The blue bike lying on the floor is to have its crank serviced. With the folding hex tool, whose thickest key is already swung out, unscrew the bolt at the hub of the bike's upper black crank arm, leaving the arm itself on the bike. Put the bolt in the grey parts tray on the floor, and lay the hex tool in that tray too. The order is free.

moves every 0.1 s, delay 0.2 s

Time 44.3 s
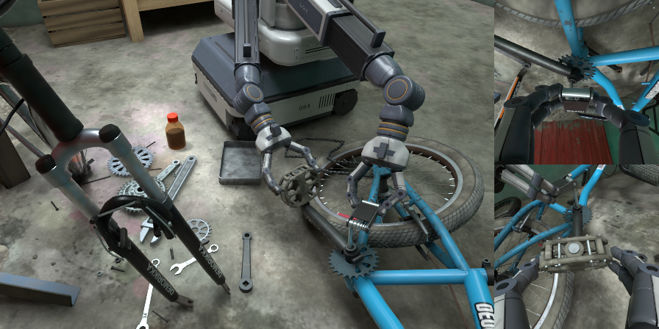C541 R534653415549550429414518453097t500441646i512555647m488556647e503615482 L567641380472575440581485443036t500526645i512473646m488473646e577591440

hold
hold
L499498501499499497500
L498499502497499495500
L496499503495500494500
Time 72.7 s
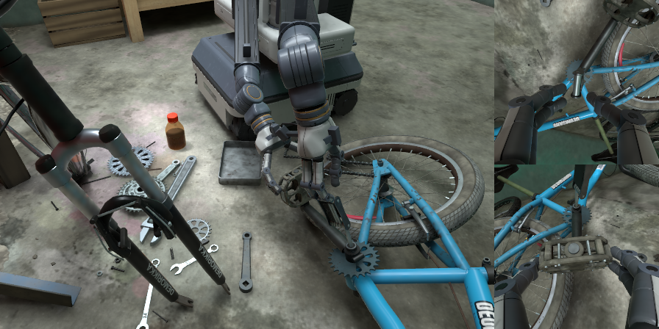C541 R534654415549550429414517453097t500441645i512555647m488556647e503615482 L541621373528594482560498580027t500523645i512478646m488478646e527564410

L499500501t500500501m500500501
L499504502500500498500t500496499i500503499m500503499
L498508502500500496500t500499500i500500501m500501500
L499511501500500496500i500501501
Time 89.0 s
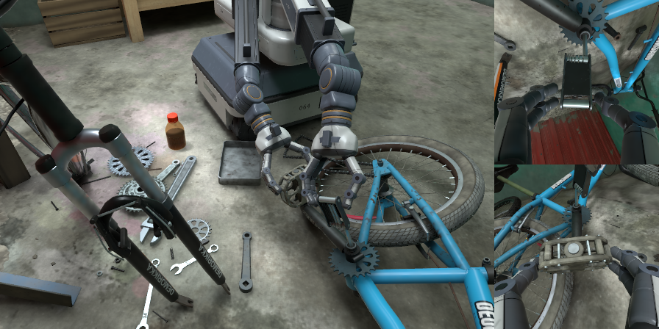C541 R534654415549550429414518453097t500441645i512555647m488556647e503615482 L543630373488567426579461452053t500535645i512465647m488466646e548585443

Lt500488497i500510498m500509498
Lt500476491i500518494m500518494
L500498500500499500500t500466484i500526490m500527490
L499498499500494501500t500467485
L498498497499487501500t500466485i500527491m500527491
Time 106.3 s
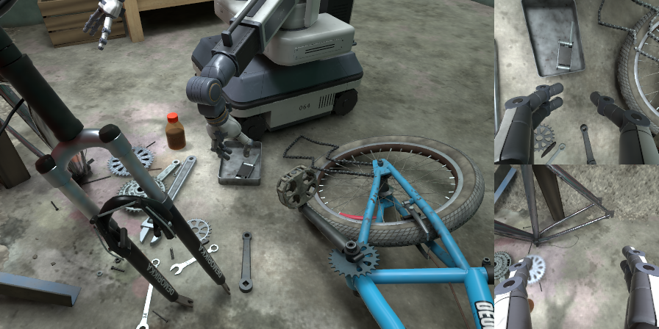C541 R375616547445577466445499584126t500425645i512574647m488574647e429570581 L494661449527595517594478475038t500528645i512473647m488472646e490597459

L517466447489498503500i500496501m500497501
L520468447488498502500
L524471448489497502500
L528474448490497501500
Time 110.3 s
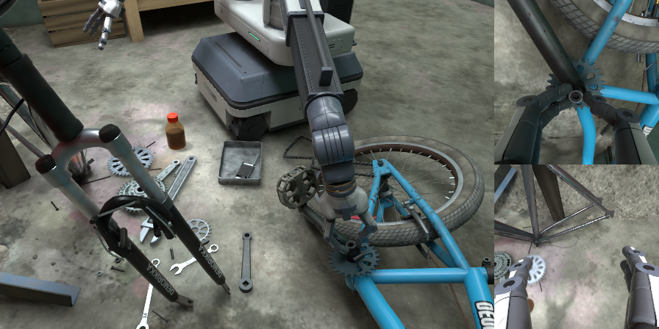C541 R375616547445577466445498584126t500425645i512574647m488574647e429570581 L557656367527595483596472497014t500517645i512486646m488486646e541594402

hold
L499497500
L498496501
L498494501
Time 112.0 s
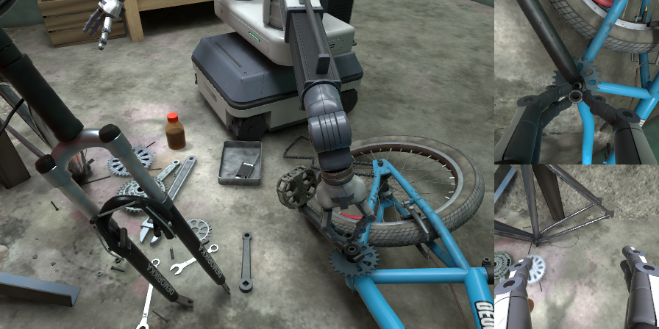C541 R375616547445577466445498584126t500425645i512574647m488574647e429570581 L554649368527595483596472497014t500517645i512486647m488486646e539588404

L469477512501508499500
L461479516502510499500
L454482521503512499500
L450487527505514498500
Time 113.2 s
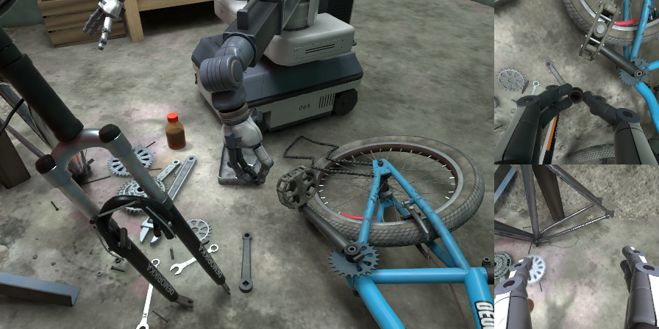C541 R375616547445577466445498584126t500425645i512574647m488574647e429570581 L504638401526596486578471444014t500517645i512486646m488486646e499577431

L469514552511517495500
L472515554511517495500
L477517555512517495500
L481518556512517494500
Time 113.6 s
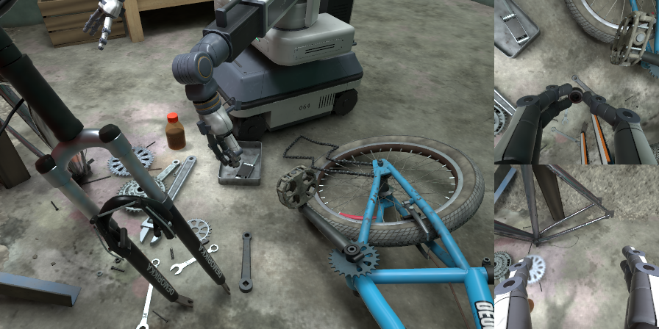C541 R375616547445577466445498584126t500425645i512574647m488574647e429570581 L490643422530595492559475423014t500517645i512486646m488486646e486582447

L485519557512517494500
L489520558513517493500
L494522558513517493500
L497524557513517492500
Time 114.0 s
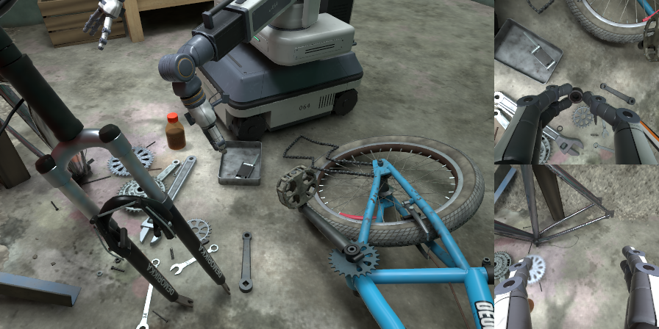C541 R375616547445577466445498584126t500425645i512574647m488574647e429570581 L483651446537593499536485408014t500517645i512486646m488486646e477589464

L502525556514516491500
L506527554514515491500
L510532550513514491500
L512535545511513492500
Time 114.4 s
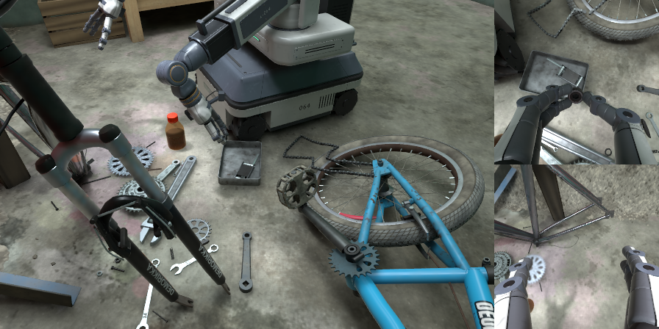C541 R375616547446577466445499584126t500425645i512574647m488574647e429570581 L483662470549587506512499401014t500517645i512486646m488486646e471599481

L512538535509510494500
L511538526507507495500
L508536516505504497500
L505532509
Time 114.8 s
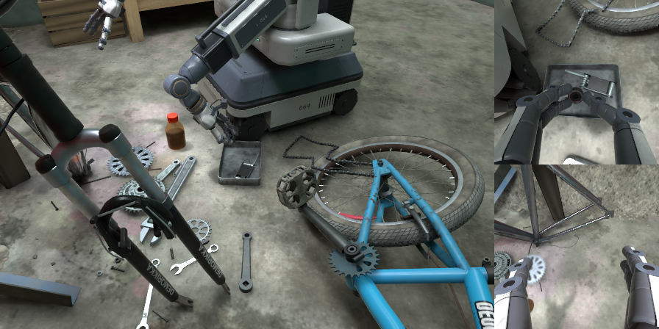C541 R375616547446577466445499584126t500425645i512574647m488574647e429570581 L488676487559580508496513401014t500517645i512486646m488486646e470614494

L503526504501500500500
L502519502
L500510501
hold
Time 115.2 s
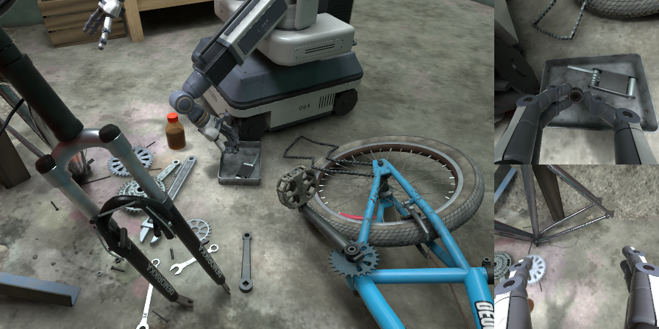C541 R375616547446577466445499584126t500425645i512574647m488574647e429570581 L490689490562578509494517402014t500517645i512486646m488486646e470626497

L500499500
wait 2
L500502500
L500504500
L500505500
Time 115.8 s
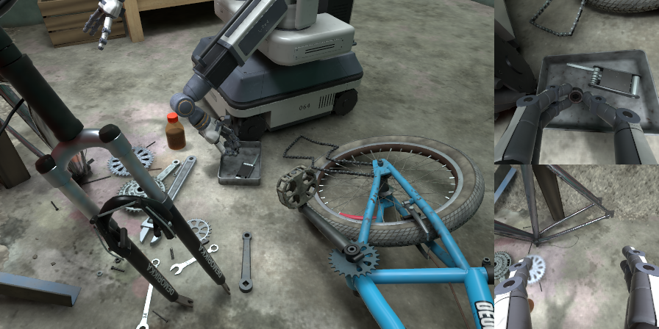C541 R375616547445577466445499584126t500425645i512574647m488574647e429570581 L490691490561578509494517402014t500517645i512486646m488486646e470629497

L500505500
L500505500
L500505500
L500505499
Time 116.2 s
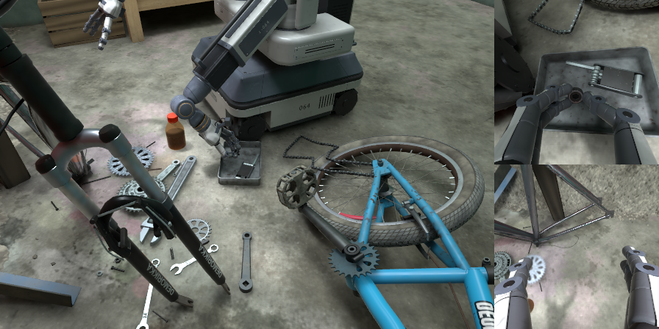C541 R375616547445577466445499584126t500425645i512574647m488574647e429570581 L490693490561578510494517402014t500517645i512486646m488486646e470631497

L500505500
L500505500
L500505500
L499505500
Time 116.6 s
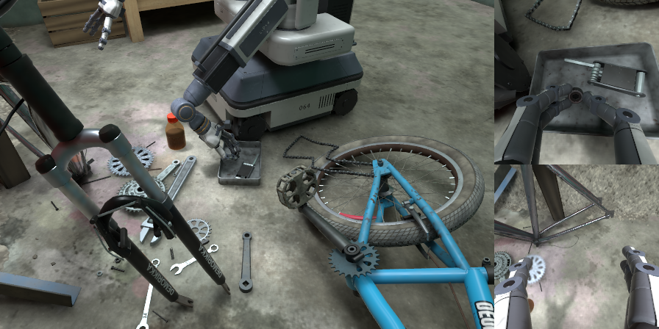C541 R375616547445577466445499584126t500425645i512574647m488574647e429570581 L490696490561578509494517402014t500517645i512486646m488486646e470633496

L499505500
L500505500
L500505500
L500505500
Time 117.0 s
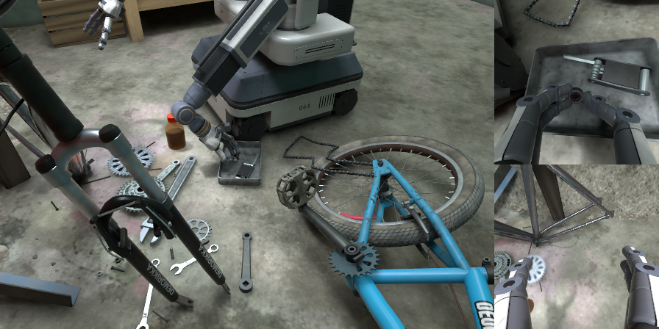C541 R375616547445577466445499584126t500425645i512574647m488574647e429570581 L490698490561578510494517402014t500517645i512486646m488486646e469635496

L500499500
hold
hold
hold
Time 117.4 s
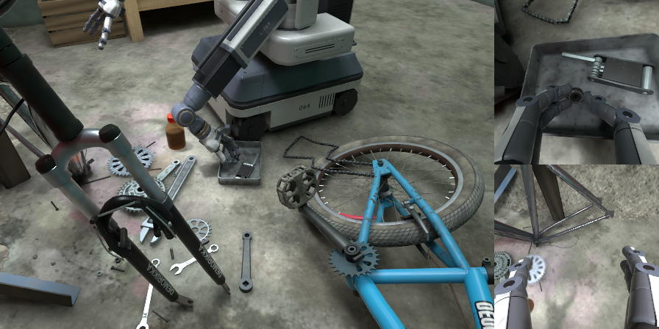C541 R375616547445577466445499584126t500425645i512574647m488574647e429570581 L490699490561578509494517402014t500517645i512486646m488486646e469636496

hold
hold
Lt500488496i500510497
Lt500494498i500505499m500504499
Lt500501500i500500499m500499500
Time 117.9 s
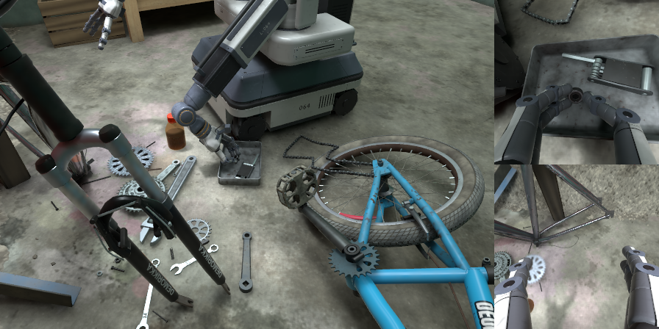C541 R375616547445577466445499584126t500425645i512574647m488574647e429570581 L490699490561578509494517402014t500517645i512486646m488486646e469636496

Lt500502500i500499500m500498500
Lt500503500i500497500m500497500
Lt500503500i500496500m500496500
Lt500508500i500491500m500491500
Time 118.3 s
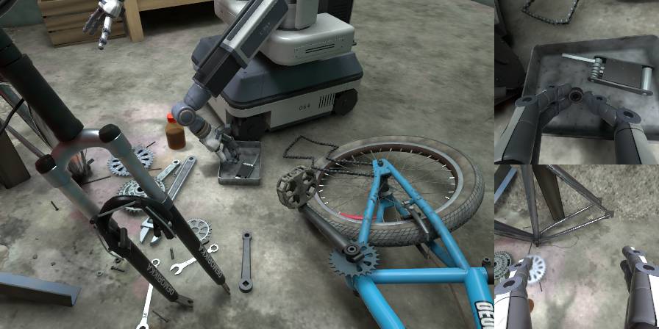C541 R375616547445577466445499584126t500425645i512574647m488574647e429570581 L490699490561578509494517402017t500518645i512485646m488485646e469636496

Lt500506500i500492500
hold
Lt500502500
hold
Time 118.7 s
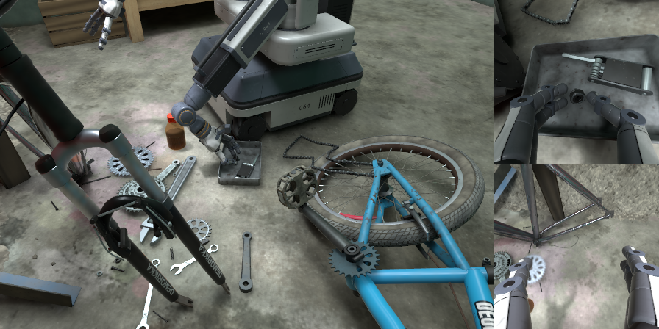C541 R375616547445577466445499584126t500425645i512574647m488574647e429570581 L490699490561578509494517402030t500525646i512478646m488478646e469636496

L499496500m500499500
L497490499
L493481499
L490474498t500501500i500499500m500499500
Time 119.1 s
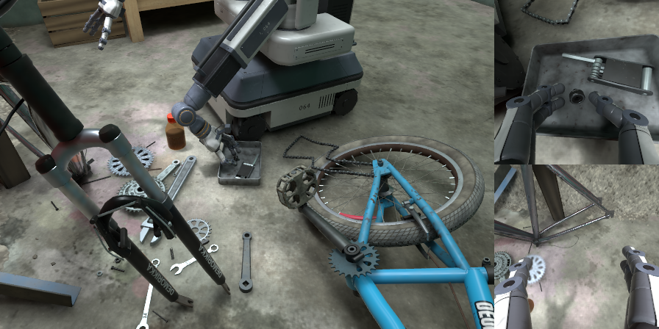C541 R375616547445577466445499584126t500425645i512574647m488574647e429570581 L490699490561578510494517402035t500527646i512475646m488475646e469635496

L488466498t500509500i500490500m500491500
L486460498t500510500m500490500
L484455498i500491500
L482453497
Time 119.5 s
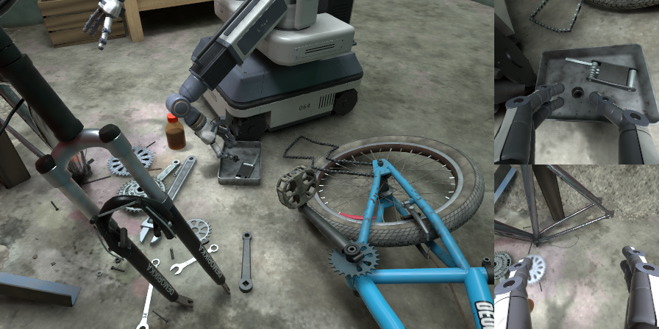C541 R375616547445577466445499584126t500425645i512574647m488574647e429570581 L486689490561579509494517402038t500528646i512473646m488473646e467627496

L483455497
L484459498
L487466498
L490473498
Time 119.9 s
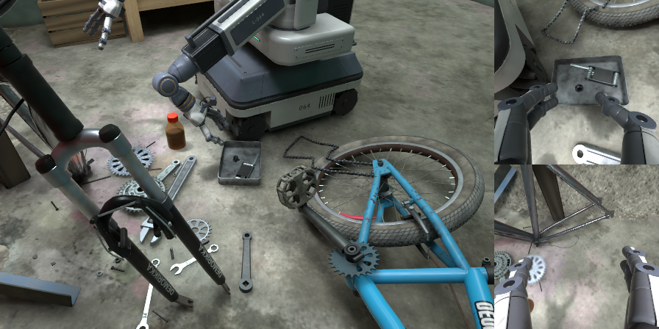C541 R375616547445577466445499584126t500425645i512574647m488574647e429570581 L480671489561579509494516402055t500536646i512465646m488465646e462612495

L494483499
L497492500
hold
hold
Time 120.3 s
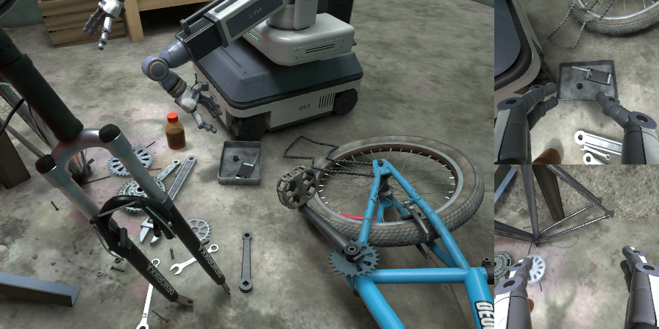C541 R375616547445577466445499584126t500425645i512574647m488574647e429570581 L475660488561579509494517402055t500537646i512465646m488465646e458603495

hold
hold
hold
L500500500
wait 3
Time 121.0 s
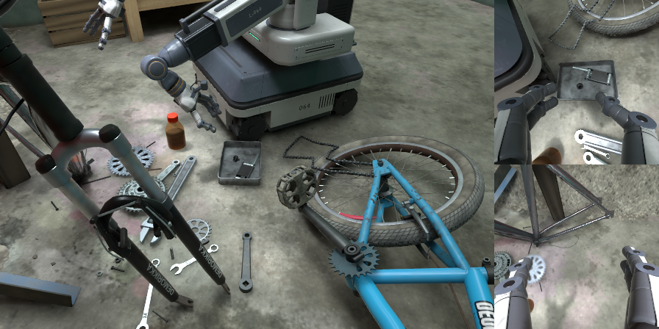C541 R375616547445577466445499584126t500425645i512574647m488574647e429570581 L475659488561578509494517402055t500537646i512465646m488465646e458603495

hold
hold
hold
hold
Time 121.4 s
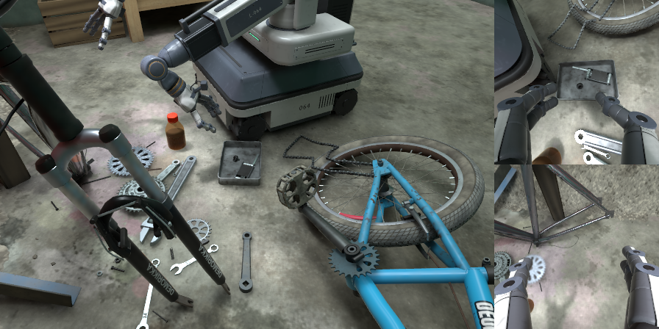C541 R375616547445577466445499584126t500425645i512574647m488574647e429570581 L475659488561578509494517402055t500537646i512465646m488465646e458603495

hold
hold
hold
hold
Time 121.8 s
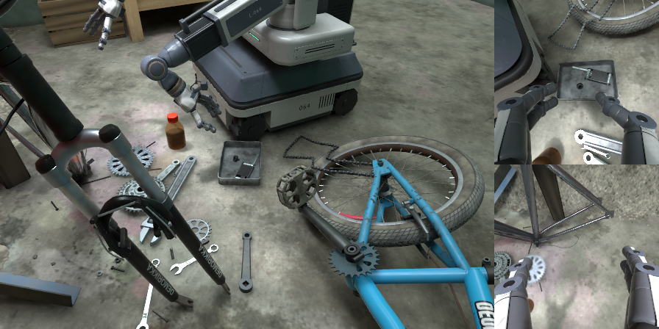C541 R375616547445577466445499584126t500425645i512574647m488574647e429570581 L475659488561578509494517402055t500537646i512465646m488465646e458603495

done
